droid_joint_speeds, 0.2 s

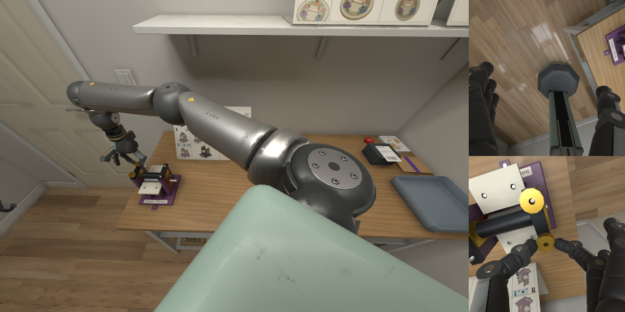R joints 93 9 -99 38 -85 8 95, 699 -162 178, 3 1 -100, 91 41 3, 20, tips 0 -21 145, 23 78 145, 0 17 146, -23 78 145. L joints 133 21 -130 84 -73 41 -125, 594 193 372, 0 0 -100, 0 -100 0, 126, tips 0 76 145, 23 -74 147, 0 -74 147, -23 -74 147. Torso joints 818. Base. Head -54 48. Camera 103 -63 703, 39 -54 -75, -81 -59 0

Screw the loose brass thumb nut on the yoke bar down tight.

[0.08, -0.03, -0.14, 0.05, 0.00, 0.08, 2.25, 0.96, 0.000, 0.007, 0.000, 0.000, 0.000, 0.000, 0.000, 0.000, 0.000, 0.000, 0.000, 0.000, 0.04, -0.02, -0.01, -0.03, -0.03, 0.05, -0.04, 0.00, 0.000, 0.000, 0.000, 0.000, 0.000, 0.000, 0.000, 0.000, 0.000, 0.000, 0.000, 0.000, -0.023, 0.000, 0.000, 0.00, 0.00, 0.00]
